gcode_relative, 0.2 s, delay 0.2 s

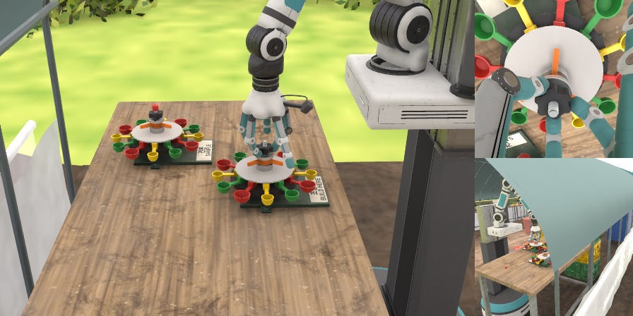R 392 169 125, 0 -1 -100, 98 20 0, 32, tips 0 -22 146, 100 -32 140, 16 19 146, -15 20 146, -92 -30 144. Base. Camera 462 1385 722, 0 -89 -46, -100 1 -1

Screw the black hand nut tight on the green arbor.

G91 G1 X-0.1 Y-0.2 Z-0.9 A0.0 B-0.1 C-22.8 S16.9
M100 (little) 1.2 0.6 0.6
